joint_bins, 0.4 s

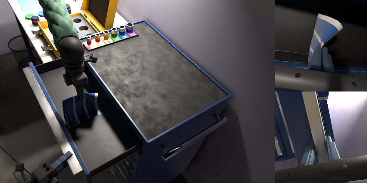R joints 49 42 -125 137 -69 -84 10, 386 -22 916, 87 50 0, 0 0 100, 24. L joints 93 60 -116 141 -108 67 -83, 476 194 982, 3 -14 -99, 22 -97 14, 3. Torso joints 783. Base. Camera 425 -411 1688, 30 59 -75, 93 -35 9

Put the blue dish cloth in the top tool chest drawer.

128 128 128 128 129 129 128 29 109 170 120 123 114 85 84 0 128 128 128 128
